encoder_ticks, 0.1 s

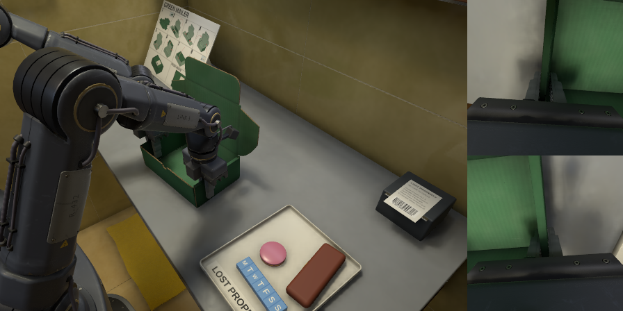R joints -32 37 -24 96 -7 54 16, 478 -124 31, 0 0 -100, -1 -100 0, 9. L joints -23 36 -7 94 -18 57 27, 476 103 34, 0 0 -100, 0 -100 0, 14. Torso joints 414. Base. Camera 131 -570 623, 54 54 -65, 70 -71 -1
1684,2466,1772,3137,1972,2664,2231,9,1790,2458,1968,3123,1841,2699,2361,14,414,0,0,2048

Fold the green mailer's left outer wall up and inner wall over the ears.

1689,2475,1774,3141,1974,2654,2229,4,1791,2452,1968,3125,1841,2700,2357,9,413,0,0,2048
